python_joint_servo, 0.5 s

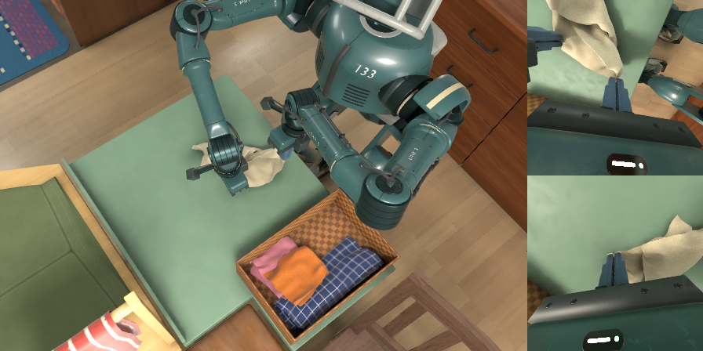R joints 99 11 -109 87 -75 74 79, 439 1 14, -8 1 -100, -13 -99 0, 2. L joints 112 20 -104 129 96 -74 18, 298 33 76, 12 0 -99, -99 -1 -12, 2. Torso joints 247. Base. Camera 734 437 1212, -28 -31 -91, -79 61 4
right.servo_j([1.730, 0.196, -1.906, 1.524, -1.306, 1.296, 1.378])
right.gripper.move(0.002)
left.servo_j([1.956, 0.344, -1.820, 2.258, 1.667, -1.293, 0.309])
left.gripper.move(0.002)
torso.move(0.247)
base.move(0.000, 0.000, 0.000)

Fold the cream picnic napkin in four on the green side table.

right.servo_j([1.757, 0.197, -1.892, 1.520, -1.287, 1.329, 1.388])
right.gripper.move(0.000)
left.servo_j([1.961, 0.370, -1.810, 2.251, 1.690, -1.302, 0.250])
left.gripper.move(0.004)
